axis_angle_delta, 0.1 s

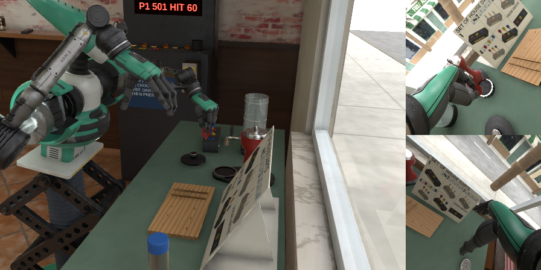R 403 -326 406, 0 1 -100, 100 0 0, 96, tips 15 -12 123, 21 106 124, 4 106 125, -13 107 122, -28 104 102. L 474 166 177, 8 -7 -99, -87 48 -11, 0, tips 15 -38 124, 17 -53 125, 7 -45 63, -10 -43 56, -22 -41 51. Base. Camera 662 -1153 669, -14 92 -36, 99 16 2

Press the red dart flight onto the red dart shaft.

right position: 0.0 0.0 0.0; rotation: -0.97 -0.16 -0.16 0.1; thumb: 0.0 0.0 0.0
left position: -0.2 6.3 1.4; rotation: 0.62 0.35 -0.70 0.7; thumb: 0.4 -2.6 -1.2; index: 0.5 2.6 -1.3; middle: 0.0 0.0 0.0; ring: 0.0 0.0 0.0; little: 0.0 0.0 0.0
base: 0.0 0.0 0.0
